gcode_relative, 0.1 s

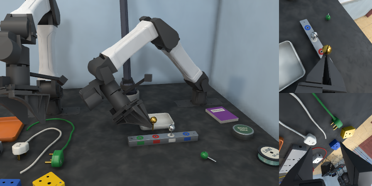R 334 -298 113, 45 -2 -89, 60 75 28, 75. L 319 31 64, 48 53 -70, 77 -64 5, 3. Camera 969 -110 439, -91 15 -38, 16 99 1

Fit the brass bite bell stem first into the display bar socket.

T2 G91 G1 X-1.2 Y3.2 Z-5.9 A1.1 B0.8 C-0.5 S0.0
